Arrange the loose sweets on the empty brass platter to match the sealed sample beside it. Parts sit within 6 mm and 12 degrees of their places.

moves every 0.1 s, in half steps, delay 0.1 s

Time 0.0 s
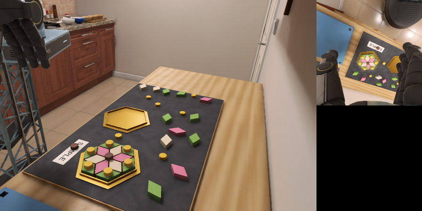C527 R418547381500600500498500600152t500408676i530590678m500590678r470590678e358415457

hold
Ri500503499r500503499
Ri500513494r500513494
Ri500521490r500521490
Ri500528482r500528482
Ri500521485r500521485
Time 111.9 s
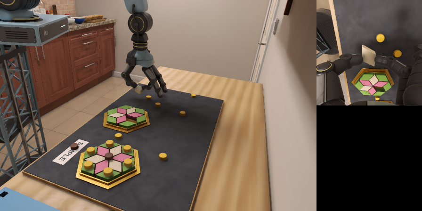C527 R484599486500600501595500467025t500474658i530611667m500522661r470610668e445422497

R490500378500466500500
R490504375500464500500
R492506377499464498500
R490510385499466498500
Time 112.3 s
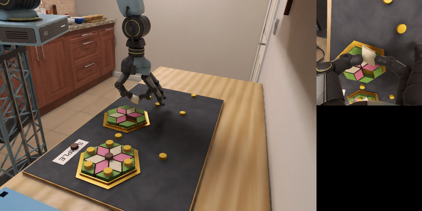C527 R482600460500600501600500493025t500474658i530611667m500522661r470610668e441423475

R493512399498470501500
R494516420498478501500
R498520447499486498500
R498514474499492498500
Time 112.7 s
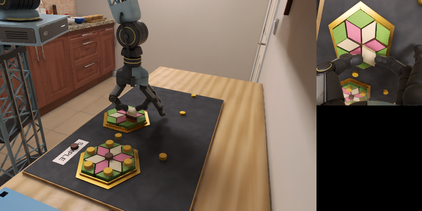C527 R481603440500600500599500513025t500474658i530611667m500522661r470610668e437428459

hold
hold
hold
R499504498
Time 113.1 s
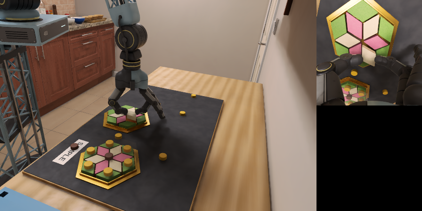C527 R480604439500600500599500515025t500474658i530611667m500522661r470610668e436429456

R500510497
R500514500
R500514500
R500514500
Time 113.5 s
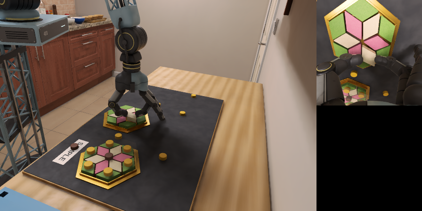C527 R481606438500600500599500515025t500474658i530611667m500522661r470610668e437431455

R500514500t500501500
R500512500m500499500
R500506500t500499500m500501500
R500502500
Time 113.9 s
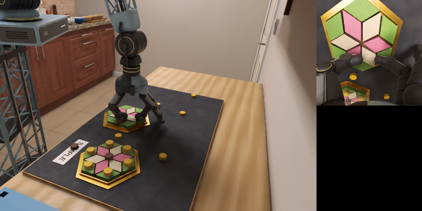C527 R480609438500600500599500515025t500474658i530611667m500522661r470610668e439433455

Rt500498500m500502500
Rt500496500i500506496m500505500r500506496
Rt500497500i500509493r500510493
Ri500509493r500510493
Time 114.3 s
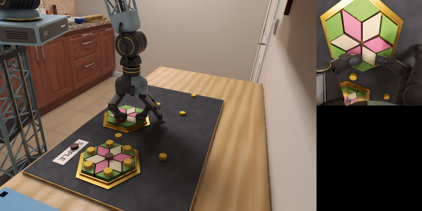C527 R480609438500600500599500515031t500471658i530613666m500525661r470613666e439433455

hold
R500498500i500503498
R500488500
R498480497t500504500i500504497m500497499r500504497
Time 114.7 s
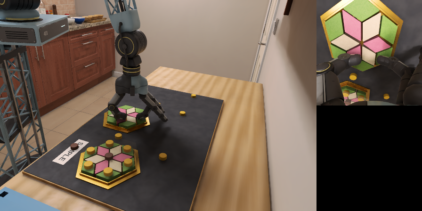C527 R480609438500600500599500515034t500470658i530621660m500527661r470621660e439433455

R492478476501504502500t500502500m500498499
R481482447501508502500t500503499i500499501m500496498r500499500
R470490412500514500500t500501500i500501499m500499500r500501499
R463496396500516500500r500502498
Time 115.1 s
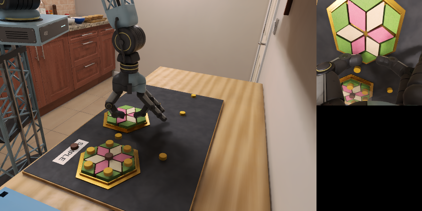C527 R478605431500600500599500511029t500472658i530623658m500525659r470621660e435431452

R468506412500514500500t500501500i500499501m500498500r500503497
R479512438500510500500i500501499m500499500r500504497
R489510471500506500500t500500499
Rt500502499i500499501m500497499r500502498
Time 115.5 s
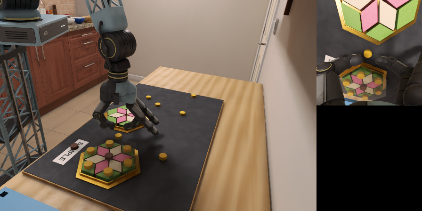C527 R472606414500600500600500502027t500473658i530623658m500524660r470623659e429433441

Rt500501500i500501499m500499500r500502498
hold
R500502500
R500514500m500499500
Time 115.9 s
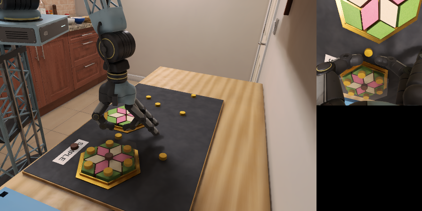C527 R472606414500600500600500501025t500474657i530622659m500522660r470624657e429433441

R500528500t500501499i500499500m500497499r500495504
R500530500i500498502r500493506
R500522500t500503500i500504496m500499500r500501499
R500512500t500504501m500497501
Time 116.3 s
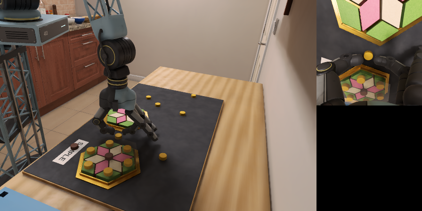C527 R472611414500600500600500501022t500475657i530618663m500520659r470620661e431437440

Rt500504501m500496501
R500504500t500504501
Rt500504500m500495500
Rt500501500m500499500
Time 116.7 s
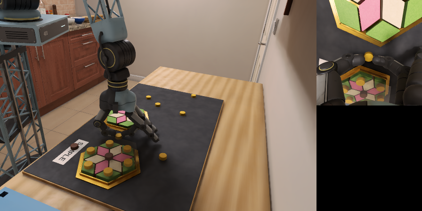C527 R472612414500600500600500501016t500478658i530620661m500517660r470624657e432438439

Rt500501499i500504497m500497499r500498502
Ri500501499m500497498r500494505
Ri500499501r500493506
R498498501i500496503r500492506
R498494501i500495504r500492506
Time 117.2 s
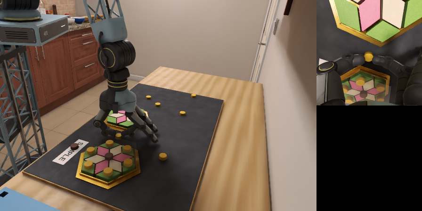C527 R472612414500600500600500501015t500478658i530621660m500517660r470620661e432438439

R501486502
R502474506t500502499i500496503m500497499r500495503
R504464512
R507460520
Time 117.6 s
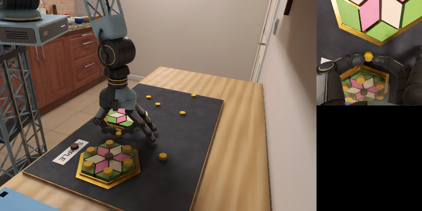C527 R472609415500600500600500501015t500478658i530616664m500517660r470612666e431436440

R510466527i500498501r500500501
R517474547
R521484566i500498501
R521494562i500498502r500499500
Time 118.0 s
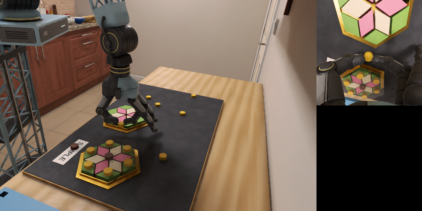C527 R474603421500600500600500501015t500478658i530613666m500517660r470612667e430430446

R514502542r500501499
R506504518
R502502506i500501499r500499500
Ri500503497r500499501
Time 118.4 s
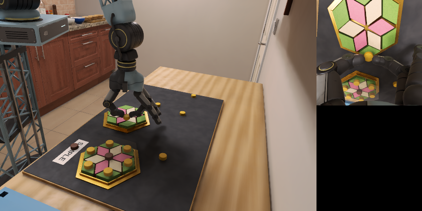C527 R477602430500600500600500501015t500478658i530612668m500517660r470612667e433429452

hold
R500502500i500499500
R500512500
R500522500
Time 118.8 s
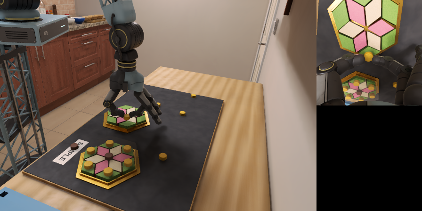C527 R477602430500600500600500501015t500478658i530613666m500517660r470611668e433429452

R500524500i500498501r500501499
R500516500i500499501m500498499
R501508502t500501500i500501500m500499500r500501500
R501504502t500499500m500501500r500500501
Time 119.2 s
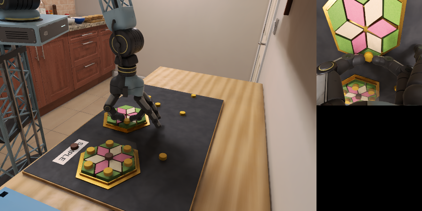C527 R478606430500600500600500501015t500478658i530611667m500517660r470611668e436432451

R500502500
Rt500498500m500502500
Rt500496500i500505496m500505500r500505496
R500500500t500497500i500508493m500505500r500506495
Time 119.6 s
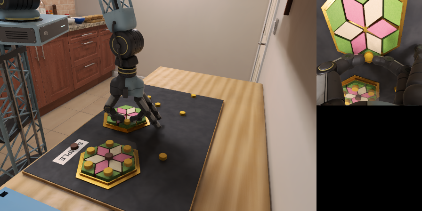C527 R478607430500600500600500501017t500477658i530612667m500517660r470610669e436432451

Rt500499500i500510492r500514489
Ri500508494
R500498500i500505496
R500490500i500502498
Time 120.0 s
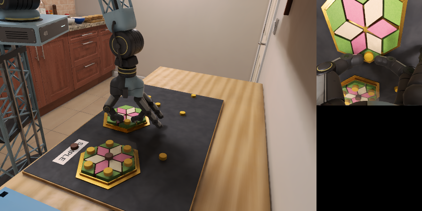C527 R478607430500600500600500501024t500475658i530622659m500522660r470618663e436432451

R503480498r500503497
R514476482500504500500i500504496
R532478459500508500500i500505496
R557484429500512500500r500503497
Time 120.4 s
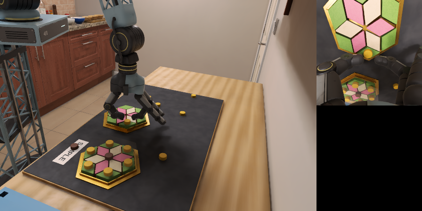C527 R479604429500600500600500501024t500475658i530620661m500522660r470622659e434431451

R576490407500516500500i500504496r500504496e508540460
R583498394500520500500i500501499
R585502393499520498500
R580508399499518498500r500503497
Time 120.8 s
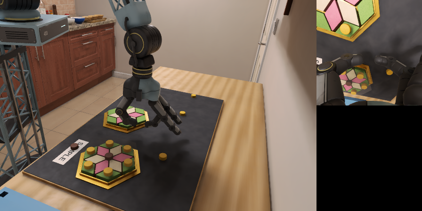C527 R493601411500600500599501489024t500475658i530624657m500522660r470622660e436438444

R573512410499516498500
R555518430499514498500
R537522453499508498500
R519516479499504498500r500503497
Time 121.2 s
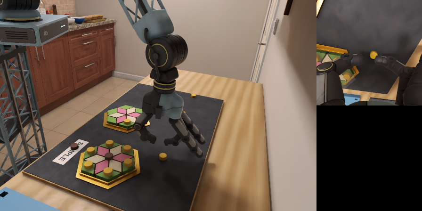C527 R508604393499600501597501478024t500476658i530625657m500522660r470621660e441452437

hold
hold
Rr500503497
hold
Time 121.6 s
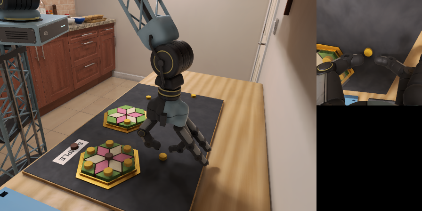C527 R510606390500600501597500476024t500476658i530624657m500522660r470620661e443455436

Rr500503497
R498508501r500503497
R498522501r500506495
R500530500
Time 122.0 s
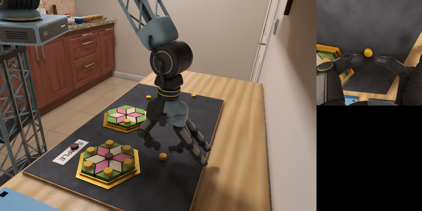C527 R510607390500600500597500476024t500476658i530624657m500522660r470618663e443455436

R500526500
R500516500t500504500m500497500
R498510501t500505500m500495500
hold
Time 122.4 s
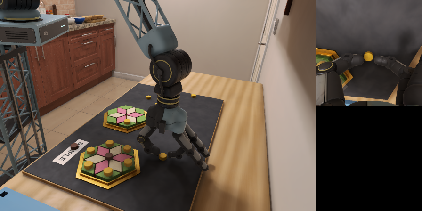C527 R510612390500600500597500476021t500477658i530624657m500521660r470624658e444459435

R500502500t500504500m500495500
Rt500499500m500499500
Rt500500498i500498502m500497498r500499501
Rt500500498i500495504r500496503
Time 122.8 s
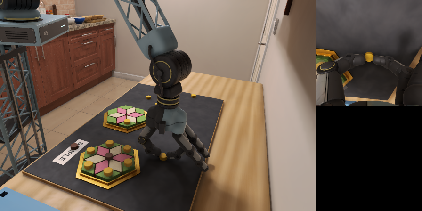C527 R510612390500600500597500476016t500479659i530624657m500518661r470624657e444459435

Rt500502499i500494505m500497499r500495505
Ri500495504r500495504
R500496500i500494505r500493505
R500490500i500494505
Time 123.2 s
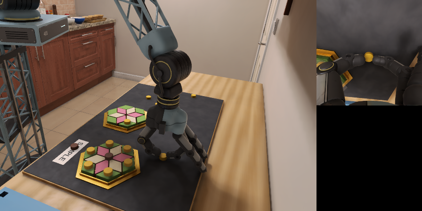C527 R510612390500600500597500476015t500479658i530619662m500517660r470619662e444459435

R498480504m500497499r500494504
R497468510i500499501r500495503
R493460520
R486458532i500502498
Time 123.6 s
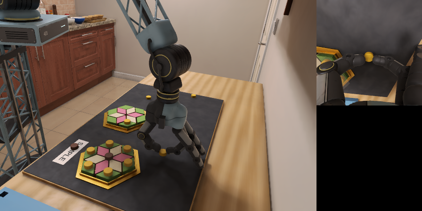C527 R510607391500600500597500476015t500479658i530614666m500517660r470612667e443456436

R473464562498500501500
R459470597
R450480624
R445486632
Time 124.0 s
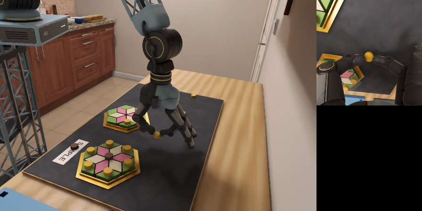C527 R503600406500600499597499476015t500479658i530611668m500517660r470611667e441444444

R447494628
R452500620
R459508600
R470516571
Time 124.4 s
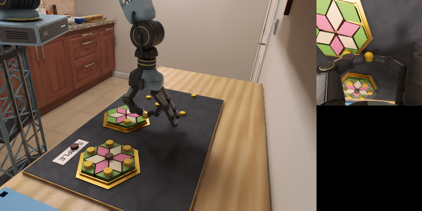C527 R493600432501600499597499476015t500479658i530611668m500517660r470611667e440432458

R482518540
R493510518
hold
hold
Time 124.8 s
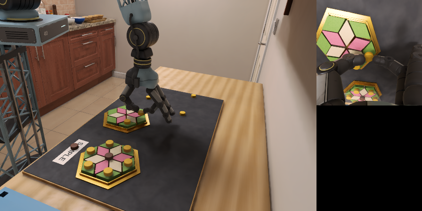C527 R489602440500600499597500476015t500479658i530611668m500517660r470611667e442430463

R499500498
R500508500
R500518500502500499500
R500524500
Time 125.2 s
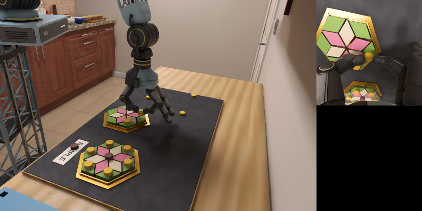C527 R489603440500600499597500476015t500479658i530611668m500517660r470611667e442431462

R499520498
R500512500t500501499i500503498m500498499
R501506502t500501500i500501500m500499500
Rt500499500m500501500
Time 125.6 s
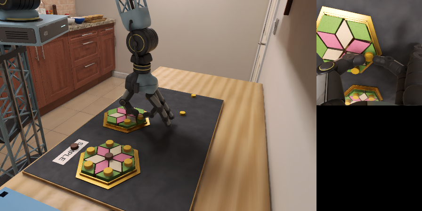C527 R489607440500600500597500476015t500479658i530611668m500517660r470611667e443434460

hold
Rt500498500i500499501m500502500
Rt500497500i500502499m500504500r500503498
Rt500497500i500508494m500504500r500508494
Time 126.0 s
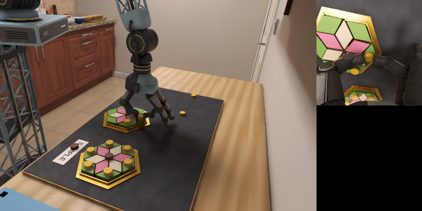C527 R489607440500600500597500476017t500478658i530611668m500519660r470611667e444434460

Ri500509493r500510493
Ri500510492r500510493
R500494500i500505495
R500484500i500505495r500504497
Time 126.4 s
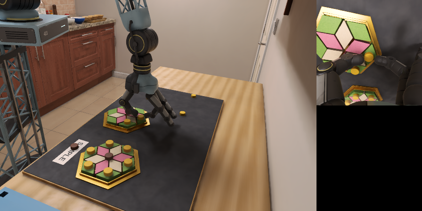C527 R489607440500600500597500476023t500476658i530620661m500522660r470622660e444434460

R507476510i500504496r500502498
R523476525i500503497
R547480550i500503497
R570484575i500503497
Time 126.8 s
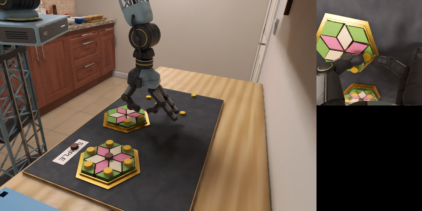C527 R492603443501600500597500476024t500475658i530619662m500522660r470624657e443431463

R582488591i500503497
R585492596i500504497
R587496595
R587498595
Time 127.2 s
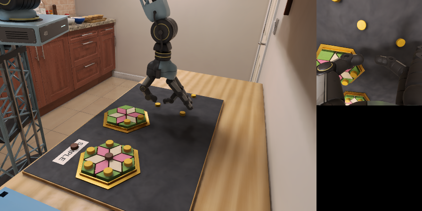C527 R509600462500600500597500476024t500475658i530617664m500522660r470624657e449433476

R587500595i500505496
R585502596i500505496
R587504595i500504496
R586508593
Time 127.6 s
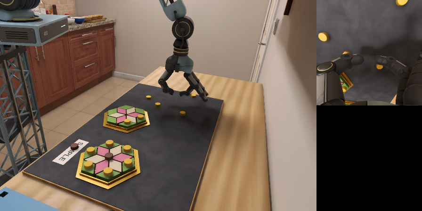C527 R527600481500600500597500476024t500475658i530623659m500522660r470624657e458438490

R583510590i500503497
R577514585i500503497
R565518571
R548522552
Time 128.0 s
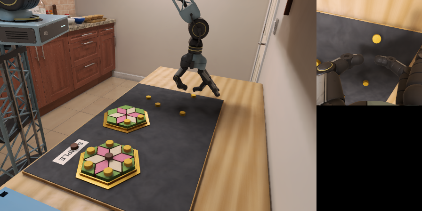C527 R544603500500600500597500476024t500475658i530621660m500522660r470624657e465448502

R529518529
R510510510i500503497
hold
hold
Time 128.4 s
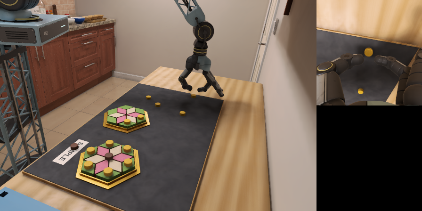C527 R549606505500600500597500476024t500475658i530620661m500522660r470624657e469454507

Ri500503497
R502508499
R500520500i500503497
R500528500i500503497
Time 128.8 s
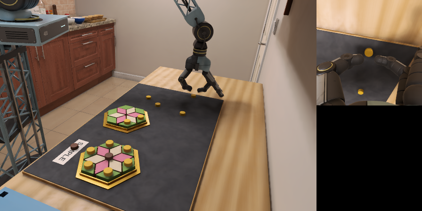C527 R549607505500600500597500476024t500475658i530619662m500522660r470624657e469454507

R500526500i500503497
R500516500t500504500i500507494m500496500
R500508500t500505500m500495500
R500504500t500505500m500495500
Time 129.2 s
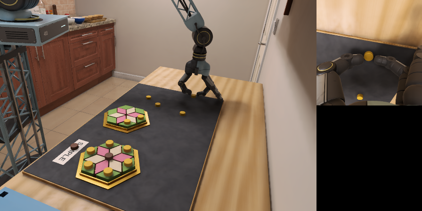C527 R549612505500600500597500476021t500477658i530619662m500521660r470624657e471458507

Rt500504500m500495500
Rt500503500m500495500
Rt500500499m500497499r500499501
Ri500497502m500497497r500494505
